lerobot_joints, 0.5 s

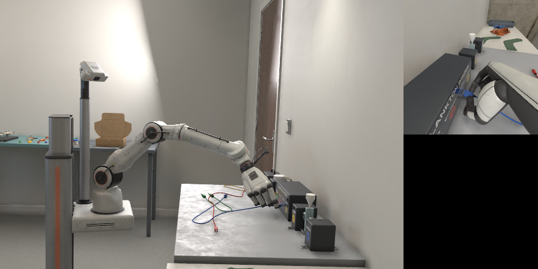R joints 34 41 63 -47 46 87, 744 -531 31, 53 -8 -84, -20 -98 -4, 4, tips 23 48 154, 26 82 157, 9 64 89, -14 61 79, -31 59 72. Torso joints 299. Base. Camera 14 -2087 507, 24 96 -11, 97 -24 3
{"j1.pos": 34.1, "j2.pos": 41.4, "j3.pos": 62.7, "j4.pos": -47.1, "j5.pos": 46.3, "j6.pos": 87.0, "grip.pos": 3, "thumb_x.pos": 23.3, "thumb_y.pos": 47.9, "thumb_z.pos": 154.2, "index_x.pos": 25.6, "index_y.pos": 82.4, "index_z.pos": 157.2, "middle_x.pos": 9.1, "middle_y.pos": 63.8, "middle_z.pos": 89.0, "ring_x.pos": -14.4, "ring_y.pos": 61.1, "ring_z.pos": 79.1, "little_x.pos": -31.2, "little_y.pos": 59.2, "little_z.pos": 71.6, "t1.pos": 299.3, "forward.pos": 0.0, "left.pos": 0.0, "turn_left.pos": 0.0}

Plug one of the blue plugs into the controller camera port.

{"j1.pos": 34.0, "j2.pos": 41.7, "j3.pos": 62.2, "j4.pos": -47.1, "j5.pos": 46.4, "j6.pos": 86.9, "grip.pos": 0, "thumb_x.pos": 25.8, "thumb_y.pos": 59.2, "thumb_z.pos": 150.0, "index_x.pos": 27.4, "index_y.pos": 71.4, "index_z.pos": 151.2, "middle_x.pos": 9.2, "middle_y.pos": 63.8, "middle_z.pos": 89.3, "ring_x.pos": -15.0, "ring_y.pos": 62.0, "ring_z.pos": 79.2, "little_x.pos": -30.5, "little_y.pos": 59.0, "little_z.pos": 71.7, "t1.pos": 299.3, "forward.pos": 0.1, "left.pos": 0.0, "turn_left.pos": 0.0}
